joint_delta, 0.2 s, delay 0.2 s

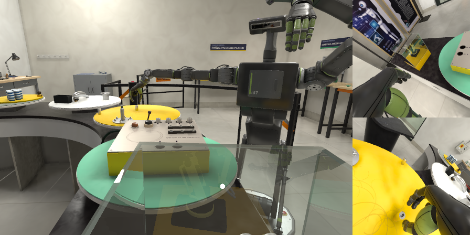R joints 95 112 -91 36 99 -56 -23, 55 -893 170, -1 0 -100, 53 -85 -1, 32, tips 15 23 124, 24 70 125, 7 70 125, -10 40 66, -21 39 60. L joints 131 28 -85 86 93 -97 58, 476 95 503, 0 0 -100, -100 0 0, 96, tips 15 12 123, 21 -106 124, 4 -106 125, -13 -107 122, -28 -104 102. Torso joints 379. Base. Camera 1272 104 464, -85 -46 -27, -47 88 0

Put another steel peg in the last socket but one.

R500502498507499502506500t500500500i500501500r500500500l500500500 B500500500
